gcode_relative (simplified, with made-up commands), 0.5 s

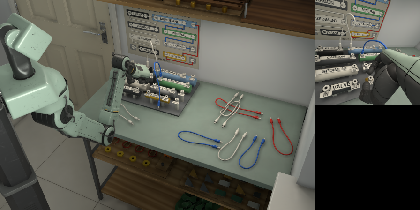R 600 331 157, -2 35 -94, 99 -10 -6, 14, tips 22 33 128, 23 79 130, 8 53 90, -13 48 79. Base. Camera -89 -986 1249, 40 65 -65, 83 -55 -4

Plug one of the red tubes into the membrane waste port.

G91 G1 X0.5 Y-0.2 Z-0.2 A0.0 B0.0 C0.0 S13.9
M100 (base) -50.4 6.7 -15.4
